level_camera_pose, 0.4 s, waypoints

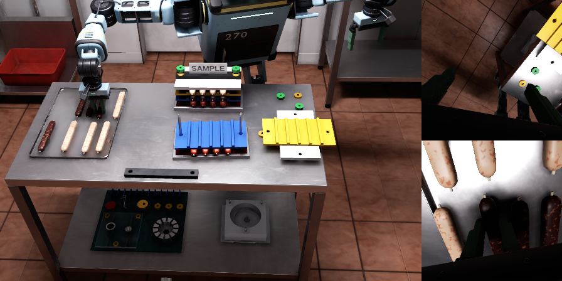R -486 1204 1466, 0 100 1, -100 0 -1, 23. L 534 937 1487, 0 100 -1, -96 0 -29, 110. Base. Camera 1228, -2 69 73, 100 3 0
R378801617500600501400500499023 L634734622500600499404500471110 B500500500

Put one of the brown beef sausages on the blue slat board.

R381795616500600501400500499021 L633734622
